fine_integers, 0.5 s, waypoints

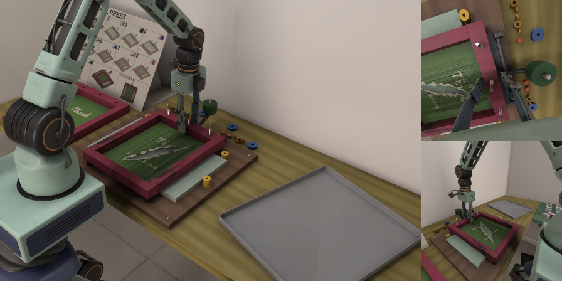R 523 5 875, 0 0 -100, 100 -2 0, 50. Base. Camera -386 -770 1621, 66 50 -56, 62 -79 3
52313,485,87538,22462,21962,-38,5036,0,0,0

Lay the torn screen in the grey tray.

52313,479,86807,22307,22003,3,2137,-17,22,0
